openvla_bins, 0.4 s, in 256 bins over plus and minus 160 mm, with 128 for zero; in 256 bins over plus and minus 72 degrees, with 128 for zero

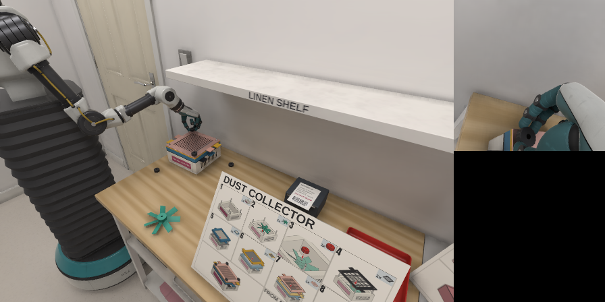R -177 -114 1139, 1 84 55, 87 -28 41, 16, tips 17 32 124, 24 63 124, 6 64 125, -9 40 61, -21 40 55. Base. Camera 647, -1 -83 -55

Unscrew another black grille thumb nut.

129 128 127 127 64 86 1 128 132 126 128 126 127 127 126 127 128 129 126 128 129 126 128 128 128
